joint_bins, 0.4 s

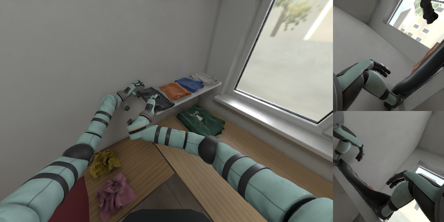R joints 64 -1 -64 70 2 -121 127, 566 55 1240, 80 -31 -51, 47 -19 86, 58, tips 11 3 103, 18 73 105, 3 73 105. L joints 49 21 -5 53 119 -40 -69, 705 161 1241, 66 -54 -52, -40 33 -86, 59, tips 14 -2 103, 18 -73 106, 3 -74 105. Torso joints 456. Base. Head 0 40. Camera 78 -1 1598, 76 0 -65, 0 -100 0

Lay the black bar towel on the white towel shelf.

132 127 124 137 147 109 137 212 129 130 128 128 128 128 128 128 128 120 142 114 147 131 135 142 192 128 118 131 128 128 128 128 128 128 128 128 128 128 128 128
